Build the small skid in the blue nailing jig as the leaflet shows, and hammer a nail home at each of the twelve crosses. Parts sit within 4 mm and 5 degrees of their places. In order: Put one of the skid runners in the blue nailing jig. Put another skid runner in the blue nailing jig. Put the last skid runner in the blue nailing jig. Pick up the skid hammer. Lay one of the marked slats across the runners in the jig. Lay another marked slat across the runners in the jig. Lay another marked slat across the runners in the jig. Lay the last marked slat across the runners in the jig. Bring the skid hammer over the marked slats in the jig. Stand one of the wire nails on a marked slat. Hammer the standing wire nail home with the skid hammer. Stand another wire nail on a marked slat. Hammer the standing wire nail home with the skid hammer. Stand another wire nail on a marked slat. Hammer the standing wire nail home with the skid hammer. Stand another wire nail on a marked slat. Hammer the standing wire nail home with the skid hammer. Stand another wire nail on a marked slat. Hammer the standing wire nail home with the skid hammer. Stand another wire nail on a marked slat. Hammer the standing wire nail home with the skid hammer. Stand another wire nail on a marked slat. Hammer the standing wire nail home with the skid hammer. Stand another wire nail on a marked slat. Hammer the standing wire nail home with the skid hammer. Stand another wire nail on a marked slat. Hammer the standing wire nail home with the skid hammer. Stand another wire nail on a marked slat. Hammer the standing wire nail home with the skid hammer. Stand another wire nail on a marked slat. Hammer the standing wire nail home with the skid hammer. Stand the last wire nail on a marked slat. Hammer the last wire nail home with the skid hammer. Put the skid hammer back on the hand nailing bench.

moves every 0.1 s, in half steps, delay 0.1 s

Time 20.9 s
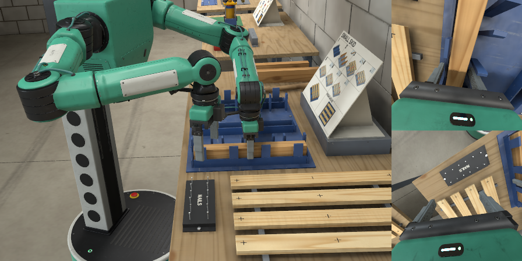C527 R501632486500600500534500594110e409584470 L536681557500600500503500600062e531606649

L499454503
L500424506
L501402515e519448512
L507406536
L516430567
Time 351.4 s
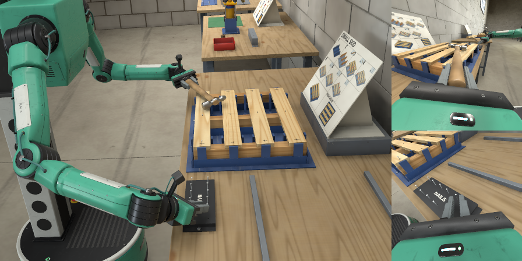C527 R497678485565545561569500428014e381644499 L488665686538500407409516463032e375662752

L502510504489500528500
L502504502493500522500
L500506502494500514500
hold
hold
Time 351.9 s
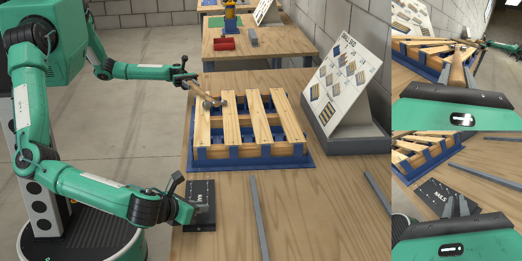C527 R497678485565545561569500428014e381644499 L489667686537501407408493463032e377660754

hold
L498506502500500500528
hold
hold
hold
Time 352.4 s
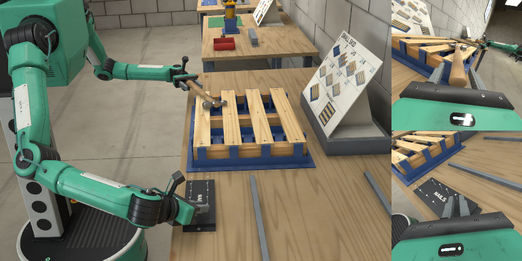C527 R497678485565545561569500428014e381644499 L489668686537501407408492463060e377660754

hold
hold
L498496504
L492484514
L487468528500500498500
L481452545500500494500
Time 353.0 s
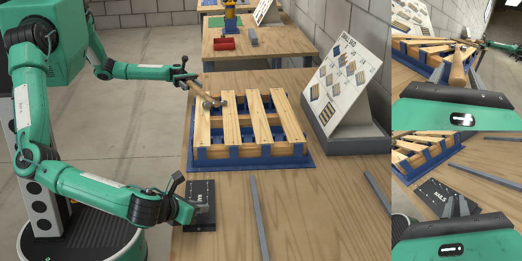C527 R497678485565545561569500428014e381644499 L489666687537501407408493463060e377660754

L479442551500500492500
L483448544500500492500
L489462532498500492500e491484520
L492480516e496492510
L496494506500500498500
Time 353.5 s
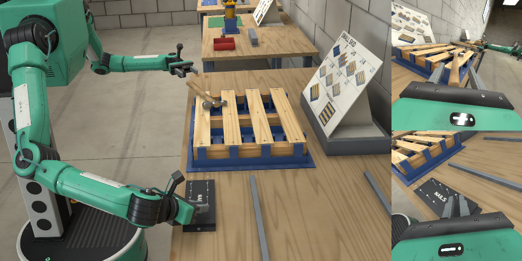C527 R497678485565545561569500428014e381644499 L485654698538498407407498462060e372654762

hold
hold
L504520484498500502500
L511542466498502504500
L517548454498502506500
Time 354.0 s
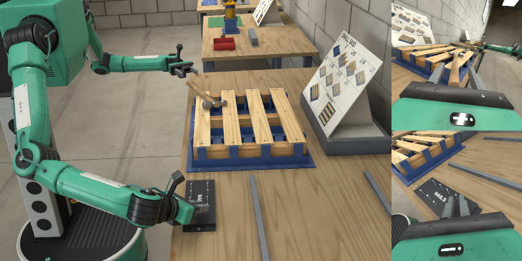C527 R497678485565545561569500428014e381644499 L485657696537498407407498463060e372655761

L519542449498500506500
L517530452
L515518458500500502500
L511508464
L509504470
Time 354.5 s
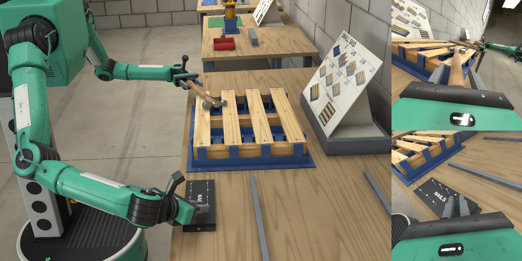C527 R497678485565545561569500428014e381644499 L490665684537498407407494463060e378660753

L506500484
hold
L498498500
hold
L498498500500500500460
L498498502500500500460
